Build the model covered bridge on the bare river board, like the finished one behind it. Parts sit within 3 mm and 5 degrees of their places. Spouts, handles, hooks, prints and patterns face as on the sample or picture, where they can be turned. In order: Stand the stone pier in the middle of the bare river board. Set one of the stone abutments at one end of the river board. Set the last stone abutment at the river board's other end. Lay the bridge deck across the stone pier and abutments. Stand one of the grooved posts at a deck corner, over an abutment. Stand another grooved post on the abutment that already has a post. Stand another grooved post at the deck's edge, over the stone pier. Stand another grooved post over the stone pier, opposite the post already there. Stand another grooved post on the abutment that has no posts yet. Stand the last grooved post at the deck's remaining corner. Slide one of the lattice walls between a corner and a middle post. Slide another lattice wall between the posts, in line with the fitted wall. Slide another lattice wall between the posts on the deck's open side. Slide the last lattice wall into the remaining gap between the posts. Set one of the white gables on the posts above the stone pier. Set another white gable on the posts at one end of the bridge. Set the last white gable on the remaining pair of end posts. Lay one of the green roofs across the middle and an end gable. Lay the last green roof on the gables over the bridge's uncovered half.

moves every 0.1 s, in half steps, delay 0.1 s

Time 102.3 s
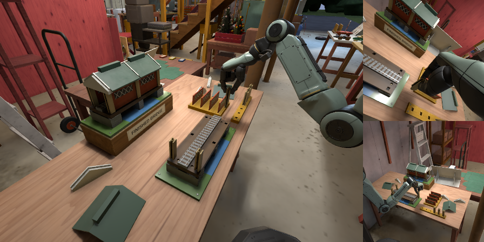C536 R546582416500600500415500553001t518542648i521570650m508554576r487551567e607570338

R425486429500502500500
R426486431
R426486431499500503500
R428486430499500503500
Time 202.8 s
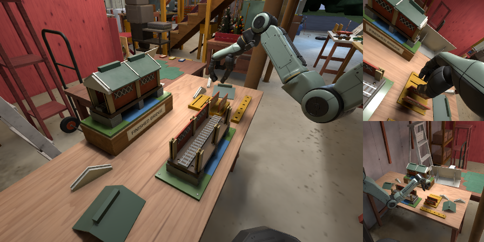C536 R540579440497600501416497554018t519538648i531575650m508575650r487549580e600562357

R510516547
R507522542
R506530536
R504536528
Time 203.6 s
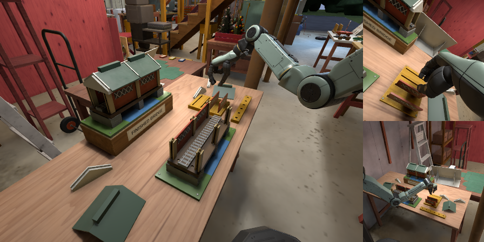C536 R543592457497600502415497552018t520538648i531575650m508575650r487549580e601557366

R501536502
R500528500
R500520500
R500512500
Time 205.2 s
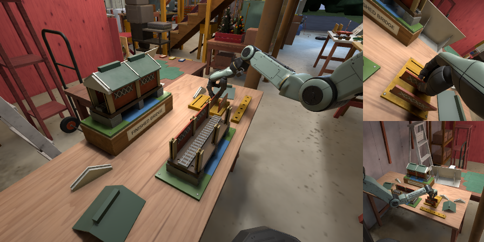C536 R543610457497600502414497551005t520543648i531567650m508568650r487549580e601559364

Rt500499500i500499500m500495500
R500500500498500501500t500503499i499498499m500500499
Rt501509497i499497498m500499498r500500497
Rt501514496i499495498m500498498
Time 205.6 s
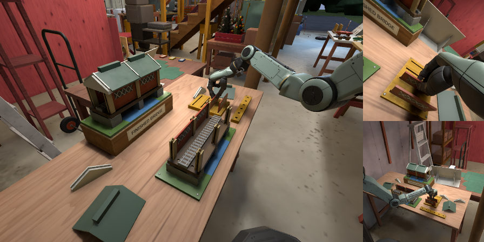C536 R543610457497600502414497551003t520542649i531564650m508564650r487549580e601559364

Ri499494498m500496498r500500496
R500496500m499495498r500500497
R500480500t501510497r500500497
R500458500r500500497
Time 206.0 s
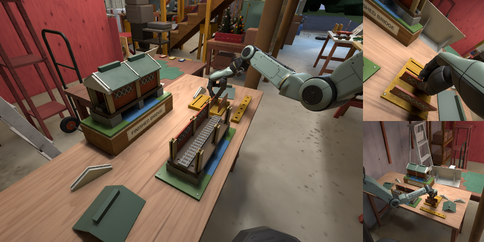C536 R543610457497600501414497551001t520545648i531565650m508565649r487549576e601558364

R501432497r500500497
R500412496r500501497
R498402488
R495400478r500501497
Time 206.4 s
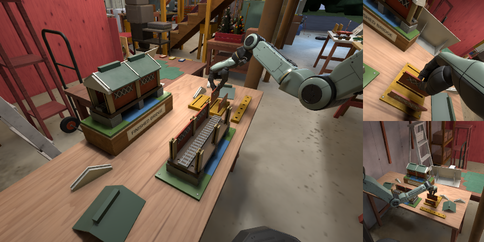C536 R543596457497600502414496551000t520545648i531564650m508565649r487549572e601558365

R492406464
R488412449r500501497
R483422434
R480434422
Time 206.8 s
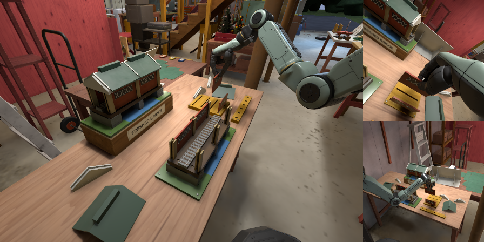C536 R542575449497600502414496551000t520545648i531564650m508565649r487550569e599557365

R479452411
R478466405496498500500
R476478401
R477488399496500502500
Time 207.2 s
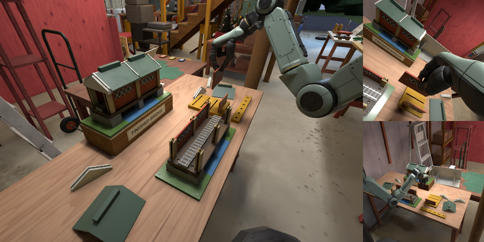C536 R537563430496600502414496551000t520545648i531564650m508565649r487551568e597561358

R476496397496500502500
R476500397496498500500
R476502397
R474502398
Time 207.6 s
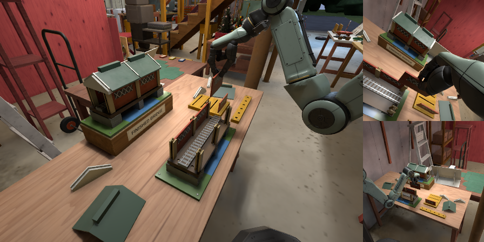C536 R532561408495600500414496551000t520545648i531564650m508565649r487551568e597566346

R476502397496500502500
R477500399
R477500399
R477500399496498500500
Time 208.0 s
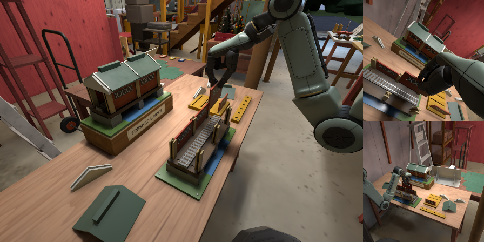C536 R526561385495600499414496551000t520545648i531564650m508565649r487551568e598570334

R475500400
R477504403
R479518416498500501500
R485534435
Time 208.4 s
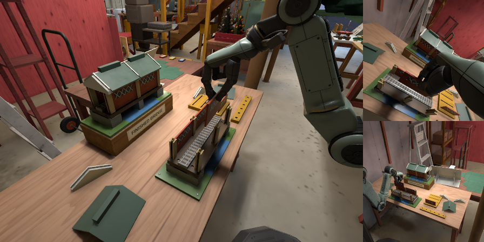C536 R521562362495600498414496551000t520545648i531564650m508565649r487551568e600571324

R492538464
R498534488
R500522500
hold
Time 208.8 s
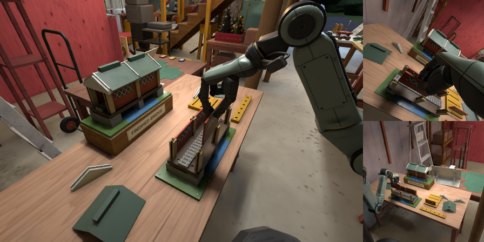C536 R519569353495600498414497551000t520545648i531564650m508565649r487551568e607573318

hold
hold
R500498500498500501500
hold
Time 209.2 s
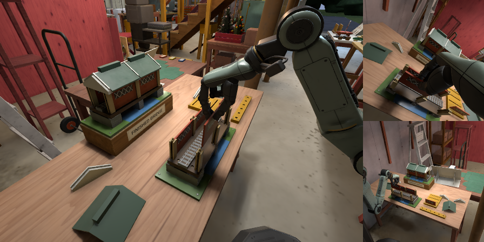C536 R519570353494600497414497551000t520545648i531564650m508565649r487551568e608573318

hold
R500506500499502503500
R500512500499504503500
R503512501498504501500
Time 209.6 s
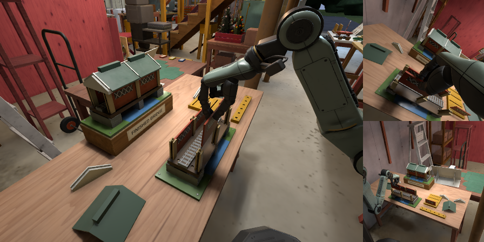C536 R519571353493600496414496551000t520545648i531564650m508565649r487551568e609573318

R501510502498502501500
R502510504
R502506504
R500504500504500498500
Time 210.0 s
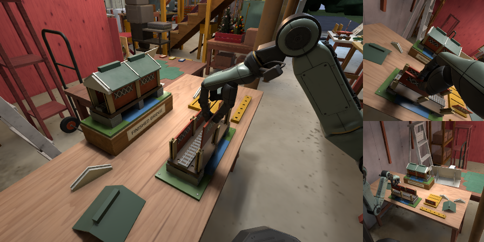C536 R519573353493600496415496553000t520545648i531564650m508565649r487551568e611573317

R498506496505500497500
R497506495507500496500
R497506495507500496500
hold
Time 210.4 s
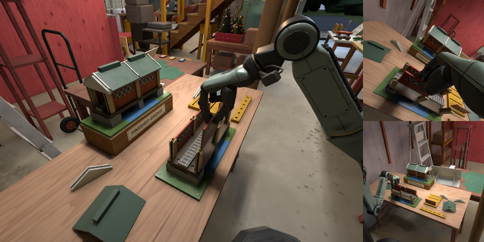C536 R519574353495600499415496553000t520545648i531564650m508565649r487551568e611573316

R499500498
hold
hold
hold
R500514500
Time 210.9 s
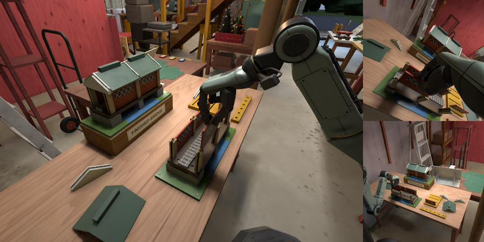C536 R519575353495600501415496553000t520545648i531564650m508565649r487551568e611573316

R500530500
R502538499
R502540499
R500540500
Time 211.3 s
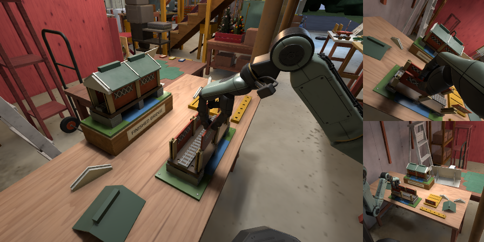C536 R519580353496600501415496553000t520545648i531564650m508565649r487551568e615574315

R500542500
R500538500
R502534499
R500526500
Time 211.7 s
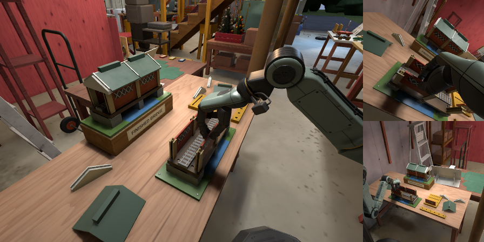C536 R518589353496600500415496553000t520545648i531564650m508565649r487551568e620574313

R500518500
Rt500511497i498493498m500495498r500501500
hold
hold
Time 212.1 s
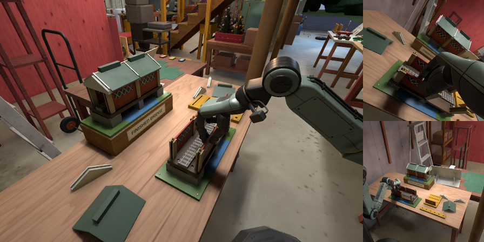C536 R518593353495600501415496553000t520545648i531564650m508565649r487551568e622574312

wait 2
Rt500506498i499497499m500498499
R500500500t500500499i500499500m500499500
Rt500499500i500501500m500501500
hold
Rt500499500i500501500m500502500
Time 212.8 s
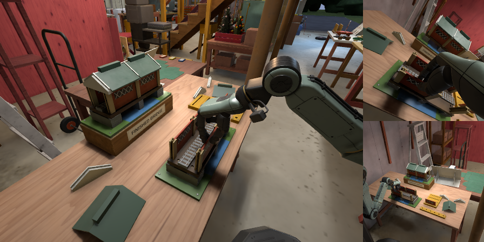C536 R518593353495600501415496553002t519543648i530565651m508565650r487552568e622574312

R503496501i500502500
R503480501t500495500i500507500m500505500r500500501
R501460502t500499500i500503500m500502500r500499503
R505442518t500496500i500506500m500504500r500498505
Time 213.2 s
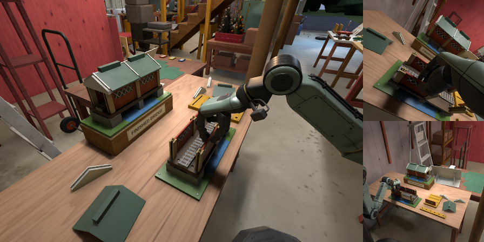C536 R519591353495600501415496553007t519542648i530568651m508568650r487552568e621574312

R512436539t500496500i500505499m500505500r500497507
R523458567t500497500r500498507
R532484588r500499506
R536498596502498499500r500500504
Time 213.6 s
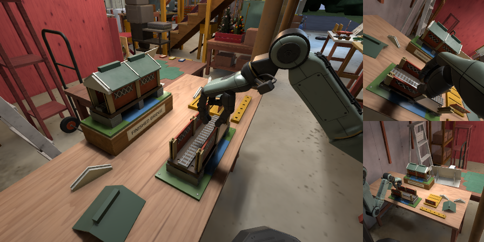C536 R522580361495600501415496553017t519537648i530574650m508574650r487549575e614573316

R535500599
R535500597
R534500596r500500501
R534500596
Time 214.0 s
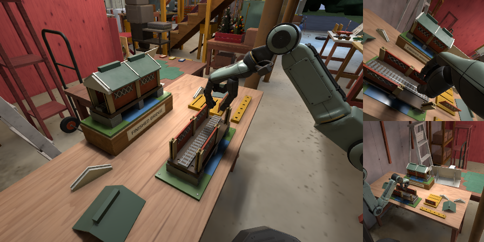C536 R530579383495600501415496552018t519537648i530575650m508575650r487549579e610573322

R536500596501500497500
R536500596
R535500597
R534500596
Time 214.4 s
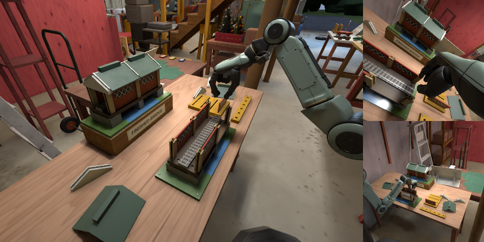C536 R537579405496600500414496551018t519537648i530575650m508575650r487549580e606571333

R534500596
R535500595
R535500595502500499500
R534508593
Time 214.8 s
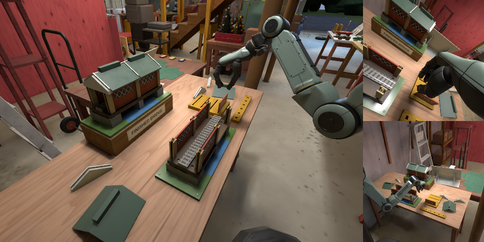C536 R545580426496600500414497551018t519537648i530575650m508575650r487549580e605567347

R532520588
R526538573503500501500
R519554556
R512568535
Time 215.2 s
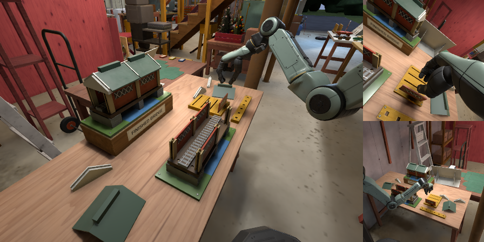C536 R552584446496600500414497551018t519537648i530575650m508575650r487549580e605562359

R507572517504500498500
R503562505
R498542501
R499522498
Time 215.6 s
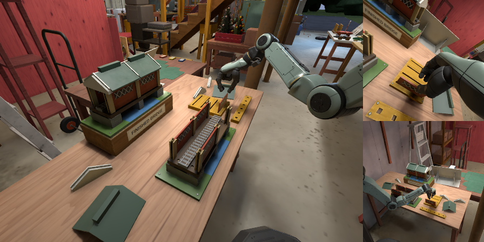C536 R554599451497600501414497551018t519537648i530575650m508575650r487549580e607562359

hold
hold
hold
hold
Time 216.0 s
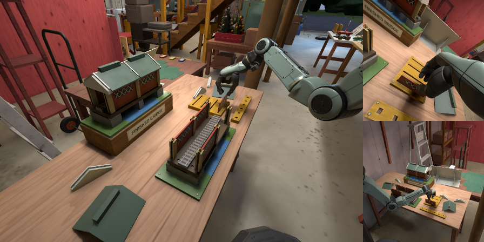C536 R554602451497600502414496551018t519537648i530575650m508575650r487549580e607563358

R497514499
R497528499500502500500t500501500m500498500
R497532499t500505500i500496500m500495500
R500530500
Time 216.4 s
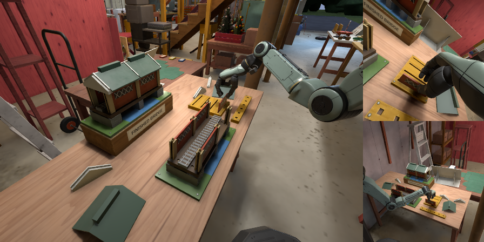C536 R554606451497600502414497552017t519538648i530575650m508574650r487549580e607563357

R500522500t500504500m500495500
R500514500t500504500i500496500m500495500
R500506500t500504500i500496500m500495500
Rt500504500i500496500m500495500
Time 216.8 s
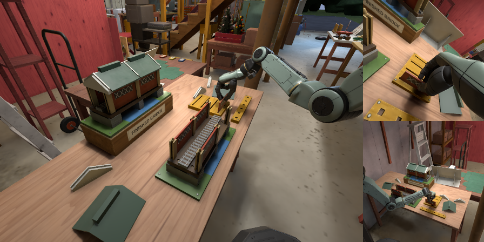C536 R554610451497600502414497552006t519543649i530570650m508567650r487549580e607563356

Rt500502500i500496500m500498500
Rt500499500i500496500m500500499
Ri500496500
Rt500503499i500500499m500498499
